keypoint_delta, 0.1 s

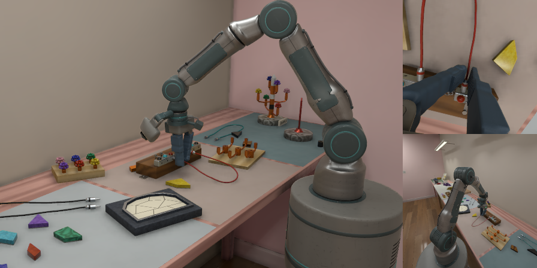R -50 557 1506, 8 100 2, -58 6 -81, 9. Base. Camera 604, 1 29 96, 100 -3 0

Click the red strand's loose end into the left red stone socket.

R501500499492500495502499508 B500500500
